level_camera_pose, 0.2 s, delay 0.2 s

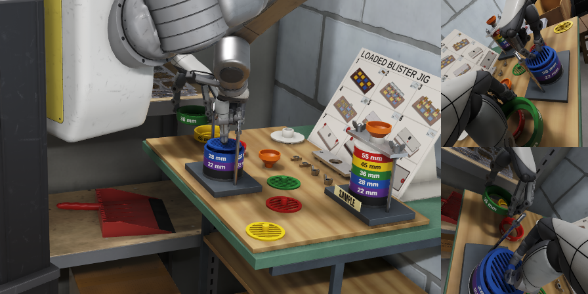R 42 562 1600, -1 100 0, 14 0 99, 1, tips 17 39 134, 17 63 135, 7 49 68, -12 47 60. L -36 556 1758, 0 100 0, -91 0 42, 88, tips 10 0 134, 25 -105 137, 7 -104 135, -11 -102 131. Base. Camera 685, 2 34 94, 100 -6 0
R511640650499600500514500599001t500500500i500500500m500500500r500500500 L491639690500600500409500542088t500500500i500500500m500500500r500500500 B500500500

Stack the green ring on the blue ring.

R511644650500600500514500599000t501516495i502485495m500499501r500499500 L491639690500600500409500542073t495475500i499505501m500510500
